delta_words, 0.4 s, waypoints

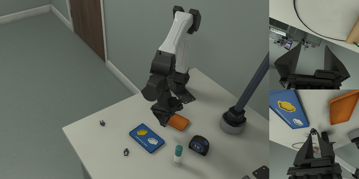R 115 809 715, 29 88 -37, 73 5 69, 19. L 309 765 347, -74 61 -30, 51 21 -83, 75. Camera 1685, 0 67 75, 100 0 0

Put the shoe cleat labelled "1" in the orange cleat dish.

R right 47 down 6 away 49 tipnear 1 cw 12 tipright 1 close 1 L right 0
